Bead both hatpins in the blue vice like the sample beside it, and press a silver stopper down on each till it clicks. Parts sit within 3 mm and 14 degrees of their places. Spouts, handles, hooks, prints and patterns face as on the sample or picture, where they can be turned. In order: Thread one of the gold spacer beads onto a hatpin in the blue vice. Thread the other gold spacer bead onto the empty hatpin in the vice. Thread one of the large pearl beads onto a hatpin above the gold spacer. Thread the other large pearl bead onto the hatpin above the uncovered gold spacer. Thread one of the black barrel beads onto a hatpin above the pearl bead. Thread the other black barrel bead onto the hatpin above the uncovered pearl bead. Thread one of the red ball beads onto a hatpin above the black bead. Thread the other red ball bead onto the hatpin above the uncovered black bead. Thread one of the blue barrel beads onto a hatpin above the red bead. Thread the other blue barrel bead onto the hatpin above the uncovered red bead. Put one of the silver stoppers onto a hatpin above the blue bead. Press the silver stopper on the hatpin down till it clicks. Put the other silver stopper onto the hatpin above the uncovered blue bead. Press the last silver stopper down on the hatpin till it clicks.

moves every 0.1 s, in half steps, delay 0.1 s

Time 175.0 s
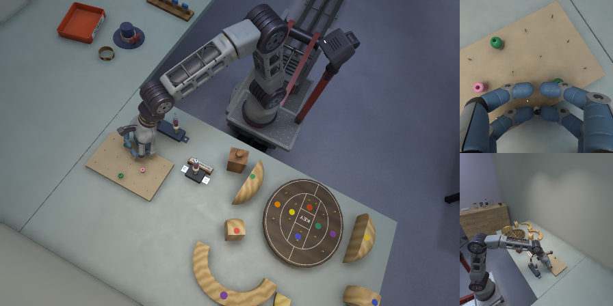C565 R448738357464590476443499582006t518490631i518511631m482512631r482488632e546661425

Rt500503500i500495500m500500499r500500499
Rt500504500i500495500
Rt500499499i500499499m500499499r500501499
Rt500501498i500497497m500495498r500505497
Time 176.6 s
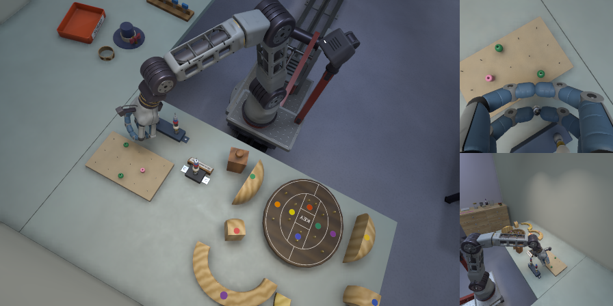C565 R450720367464591478447500585000t518492630i518506630m482512631r482488630e552659430

R517420557501508498500
R515428552503508497500
R512444538503506497500
R507464525501504498500
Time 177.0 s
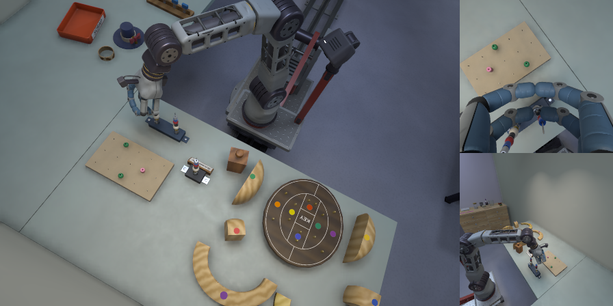C565 R454702379464592481453500588000t518492630i518506630m482512631r482488630e559657436

R503484512
R500494504
hold
hold
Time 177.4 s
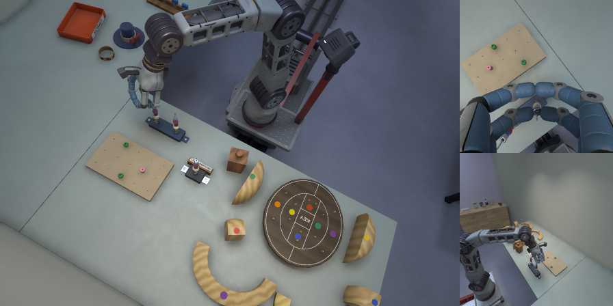C565 R454700381465592481453500588000t518492630i518506630m482512631r482488630e559657436

R509504504
R520508509
R524510510
R519512511
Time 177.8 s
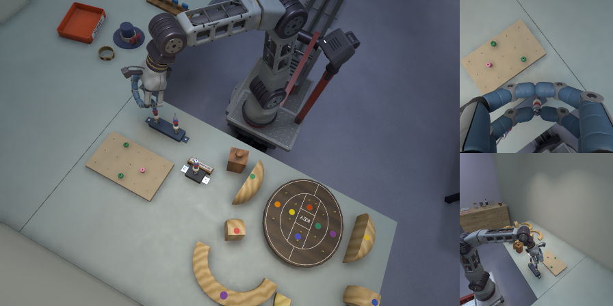C565 R457701382465592481453500588000t518492630i518506630m482512631r482488630e561657437

R512514507
R506516502
R500520500
R500520500
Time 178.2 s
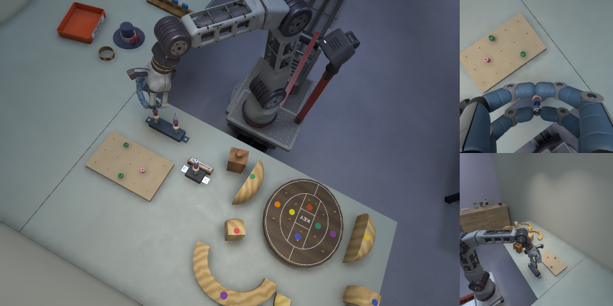C565 R459704383465592481453500588000t518492630i518506630m482512631r482488630e564656439

R500528500
R500532500
R500532500
R500526500
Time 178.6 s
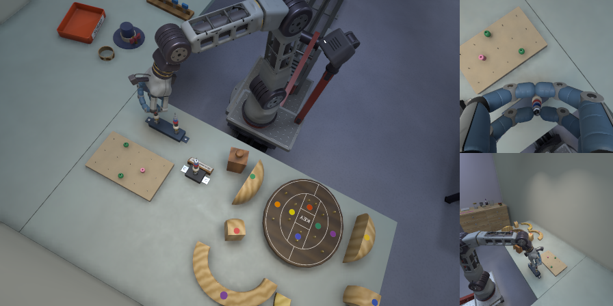C565 R459710383465592481453500588000t518492630i518506630m482512631r482488630e565656439

R500516500
R500506500
hold
hold
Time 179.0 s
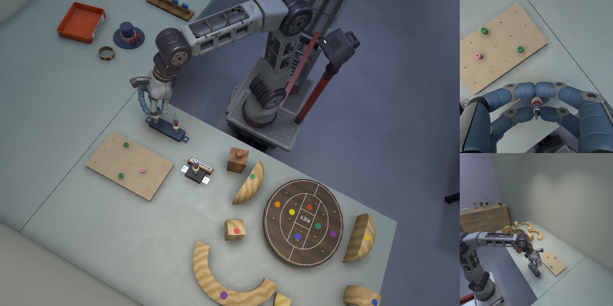C565 R459713383465592481453500588000t518492630i518506630m482512630r482488630e565656439

Ri500499499
Rt500498499i500502499m500499499r500501499
R500500500t500494500i500507500m500502500r500498500
Rt500492500i500510500m500504500r500496500
Rt500493501i500509501m500504500r500496500
Rr500496500
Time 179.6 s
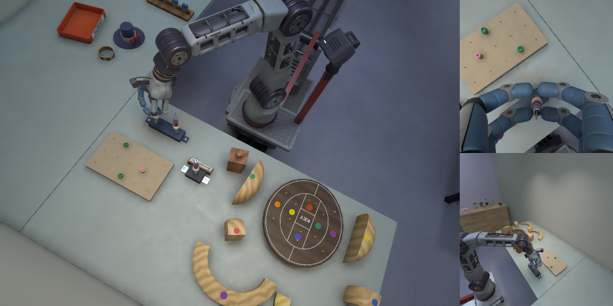C565 R459713383465592481453500588008t518487630i518511630m482514630r482487630e565656439

Rr500498500
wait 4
R500498500
R500496500
R500490500
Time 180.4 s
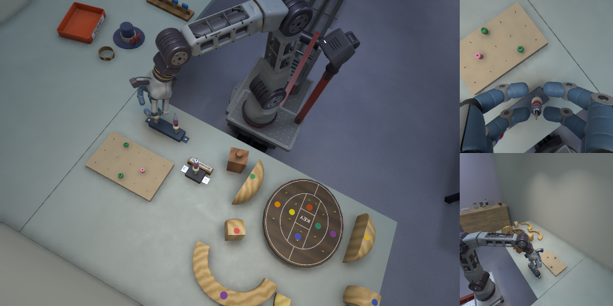C565 R459713383465592481453500588017t518483631i518517631m482516630r482483630e565656439

R498486499
R498486499
R500488500
hold
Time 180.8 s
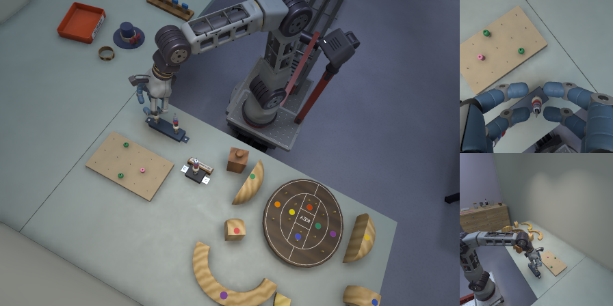C565 R459710383465592481453500588017t518483631i518517631m482516630r482483630e565656439

R500498500
Rt500503500i500498500m500499500r500501500
Rt500506500i500495500m500495500r500505500
hold
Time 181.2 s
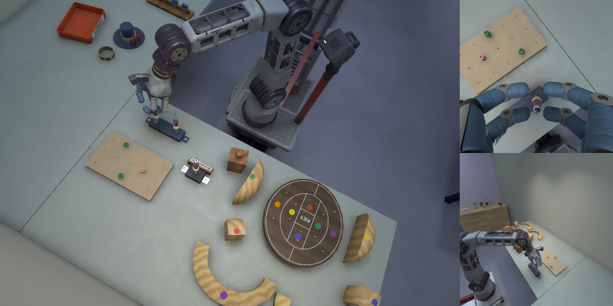C565 R459709383465592481453500588015t518485631i518516631m482516630r482484630e565656439

Rt500504500i500495500m500495500r500505500
Rt500503500i500495500m500495500r500505500
Rt500503500i500495500m500495500r500505500
Rt500504500i500495500m500495500r500505500
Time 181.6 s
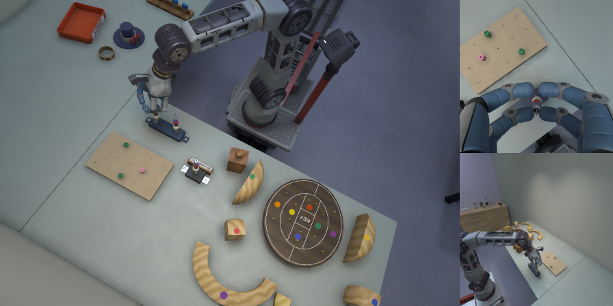C565 R459710383465592481453500588004t518490631i518510631m482510630r482490631e565656439

Rt500504500i500495500m500495500r500505500
Rt500504500m500501500r500501500
R500504500t500500498i500498498m500497498r500503498
R500510500t500500498i500497497
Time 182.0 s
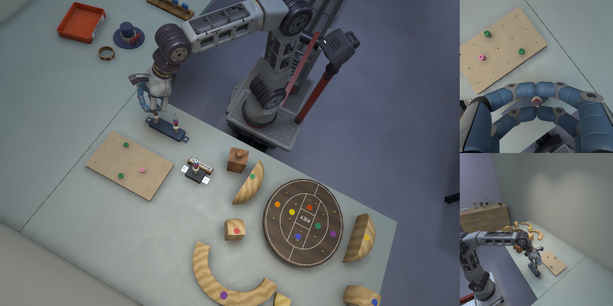C565 R459710383465592481453500588000t518494632i518506632m482508631r482492631e565656439

R498514499
R498514499
R496518498i500498499
R496524498
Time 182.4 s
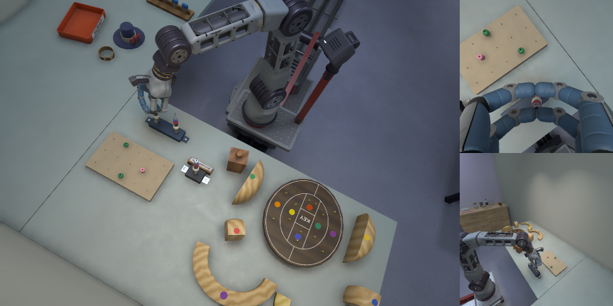C565 R459711383465592481453500588000t518492630i518506630m482507629r482493629e565656439

R494530498
R493534497
R492538494
R492542494
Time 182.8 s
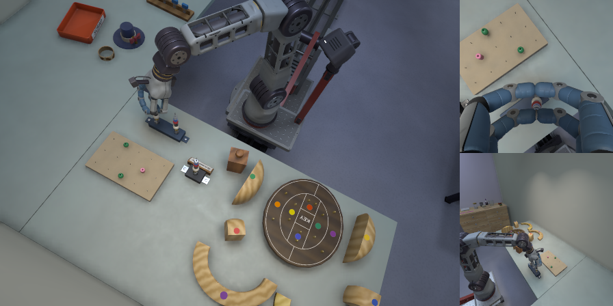C565 R459712383465592481453500588000t518492630i518506630m482507626r482492626e564656439

R492544494
R491544496
Rm500497505
hold
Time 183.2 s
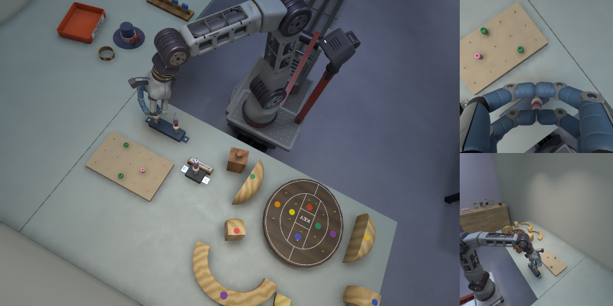C565 R459713383466592482453500588000t518492630i518506630m482508624r482492624e564656439

hold
R495528496
R496514498
R498502499t500499500i500501500m500500506r500500506
R498492499t500494500i500507500m500505504r500495504
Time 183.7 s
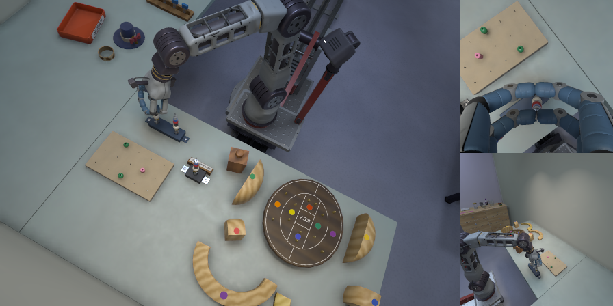C565 R459713383466592482453500588000t518492630i518506630m482508626r482492626e564656439

R498492499t500492500i500510500m500509503r500492503
R498494499i500509501m500509502r500491502
R500496500
Rr500498500
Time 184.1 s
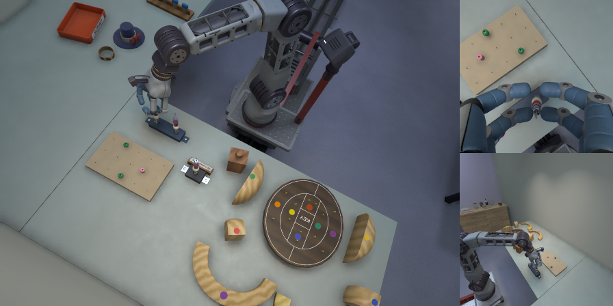C565 R459711383465592482453500588013t518485630i518514630m482514630r482486630e564656439

hold
hold
R500504500
R500506500
R500508500
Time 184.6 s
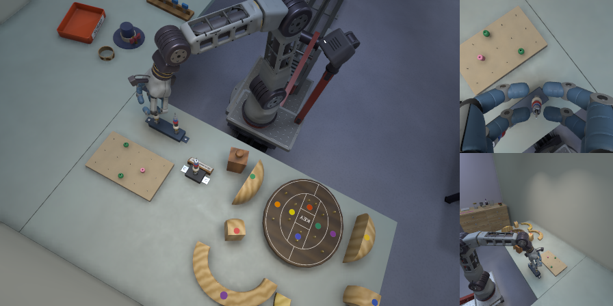C565 R459711383465592481453500588016t518484630i518516631m482517631r482484630e564656439

R500508500
hold
hold
Rt500502500i500498500m500498500r500501500
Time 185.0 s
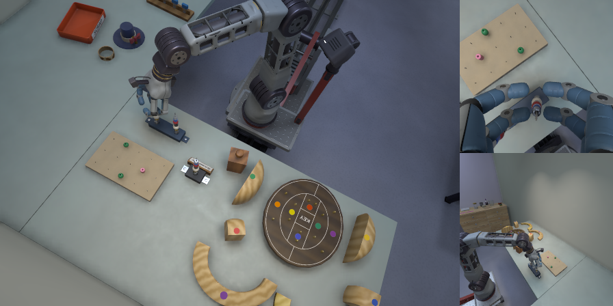C565 R459712383465592481453500588016t518484630i518516631m482517631r482484630e565656439

Rt500505500i500495500m500495500r500505500
Ri500495500
Rt500504500i500495500m500495500r500505500
Rt500503501i500495500m500495500r500505500
Rt500503501i500495500m500499500r500499500
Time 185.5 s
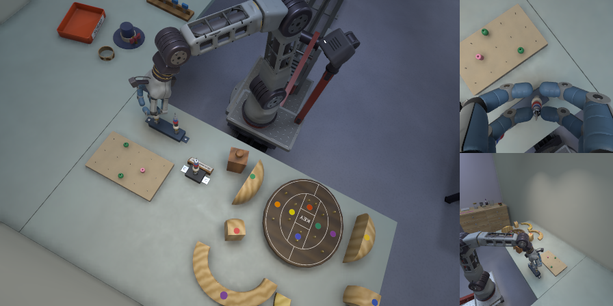C565 R459712383465592481453500588006t518489630i518511631m482512631r482488631e565656439

Rt500503501i500495500r500499500
Rt500504499i500496499m500500499
Rt500502499i500499499m500499499r500501499
R500498500t500500499i500498499m500497499r500503499
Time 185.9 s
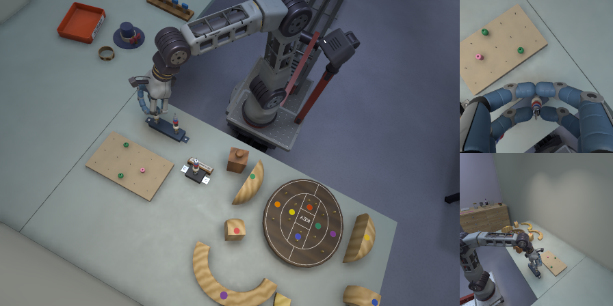C565 R459712383465592481453500588000t518493631i518506631m482512631r482487631e565656439

R500494500m500497499r500503499
R500492500t500500499i500497499m500496499r500503499
R500490500t500501499
R500490500i500498499
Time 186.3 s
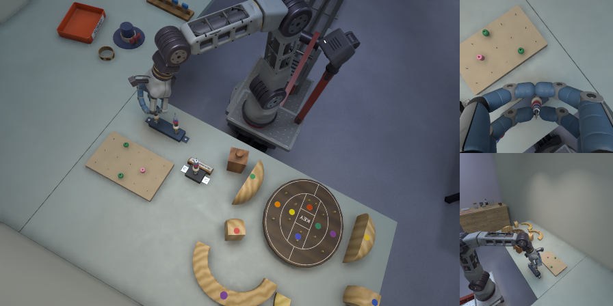C565 R459711383465592481453500588000t518492630i518505631m482511631r482489630e565656439

R500492500
R500496500
R500498500
hold
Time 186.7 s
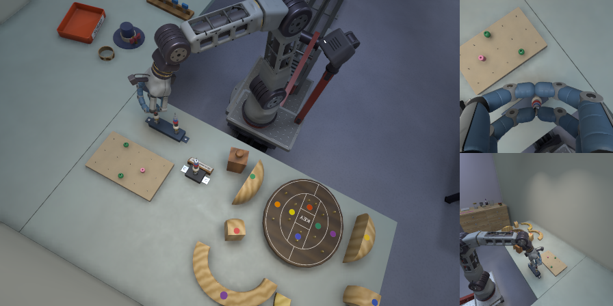C565 R459709383465592481453500588000t518492630i518505631m482508630r482490630e564656439

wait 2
Rt500499500i500502499m500502500r500498500
Rt500494500i500508500m500506500r500495501
Rt500491501i500512500m500509501r500492501
Rt500492500m500508501
hold
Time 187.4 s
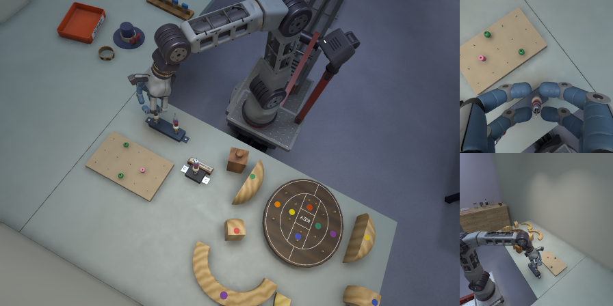C565 R459709383465592481453500588012t518485631i518514630m482515630r482485630e564656439

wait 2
Ri500501500
R500498500
R500496500
R500484500
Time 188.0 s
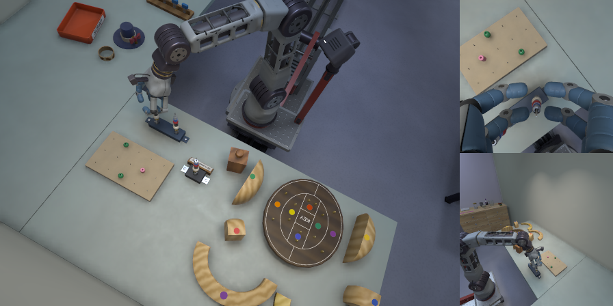C565 R459709383465592481453500588020t518482630i518518630m482518631r482482631e564656439

R502466501
R507440503
R513420506
R521414511
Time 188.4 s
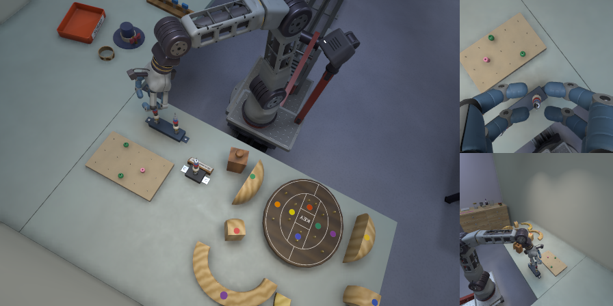C565 R460699384465592481453500588020t518482630i518518630m482518631r482482631e565656439

R529418514
R525436513
R516460509
R507482505
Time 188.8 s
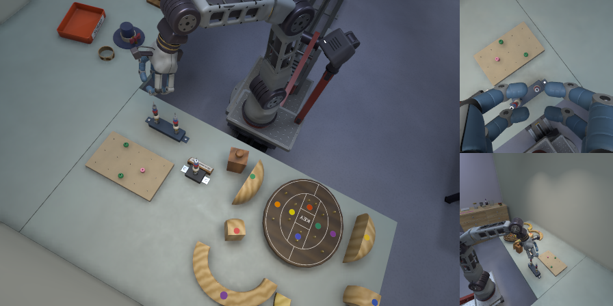C565 R465685386464592481453500588020t518482630i518518630m482518631r482482631e567656440

hold
hold
hold
hold
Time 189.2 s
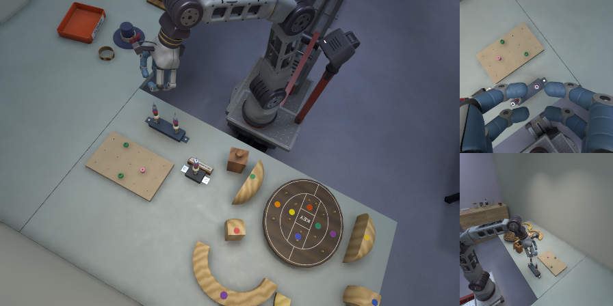C565 R466682387465592481453500588020t518482630i518518630m482518631r482482631e567656440

hold
hold
hold
hold
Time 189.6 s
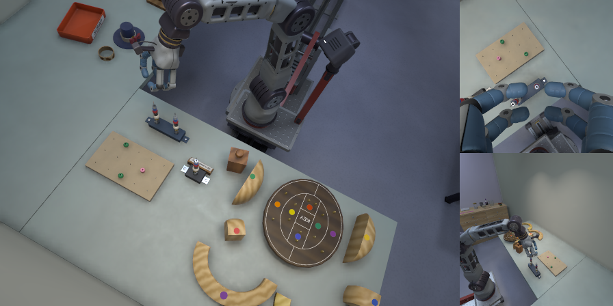C565 R466682387465592481453500588020t518482630i518518630m482518631r482482631e567656440

hold
